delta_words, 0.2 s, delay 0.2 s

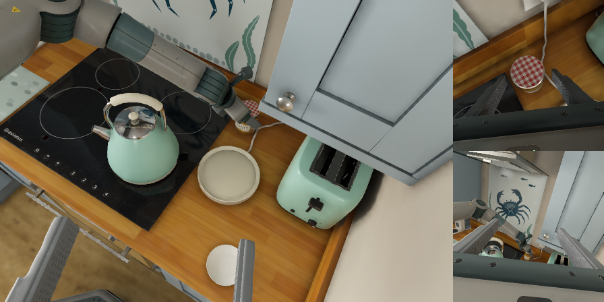R -36 234 51, 12 7 99, 99 -6 -12, 128. L 121 733 572, 45 82 35, 61 0 -79, 99. Camera 811, 7 86 51, 100 -8 0

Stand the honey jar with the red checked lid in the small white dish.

R right 0 tipaway 0 L right 21 down 39 away 16 tipaway 0 close 3
